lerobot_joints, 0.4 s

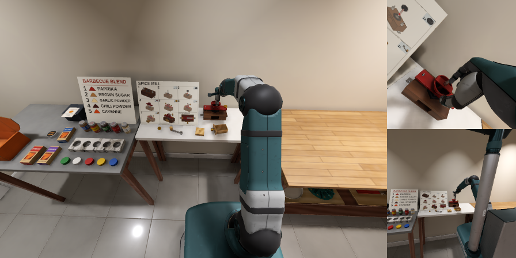R joints 0 39 82 16 1, 761 20 174, 10 1 -100, 100 0 10, 23, tips 15 20 124, 15 73 126, 6 43 75. Torso joints 658. Base. Head 0 49. Camera 18 173 747, 66 0 -75, 0 -100 0
{"j1.pos": -0.3, "j2.pos": 39.3, "j3.pos": 81.6, "j4.pos": 16.4, "j5.pos": 0.6, "grip.pos": 24, "thumb_x.pos": 15.2, "thumb_y.pos": 20.5, "thumb_z.pos": 124.1, "index_x.pos": 15.2, "index_y.pos": 73.2, "index_z.pos": 125.6, "middle_x.pos": 6.2, "middle_y.pos": 43.4, "middle_z.pos": 74.5, "t1.pos": 657.8, "forward.pos": 0.0, "left.pos": 0.0, "turn_left.pos": 0.0, "pan.pos": 0.1, "tilt.pos": 49.0}

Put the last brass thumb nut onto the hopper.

{"j1.pos": -8.5, "j2.pos": 33.0, "j3.pos": 95.3, "j4.pos": 3.3, "j5.pos": 1.0, "grip.pos": 24, "thumb_x.pos": 14.8, "thumb_y.pos": 20.9, "thumb_z.pos": 124.8, "index_x.pos": 15.1, "index_y.pos": 73.3, "index_z.pos": 125.5, "middle_x.pos": 6.1, "middle_y.pos": 43.4, "middle_z.pos": 74.2, "t1.pos": 657.7, "forward.pos": 0.0, "left.pos": 0.0, "turn_left.pos": 0.0, "pan.pos": 0.1, "tilt.pos": 48.9}
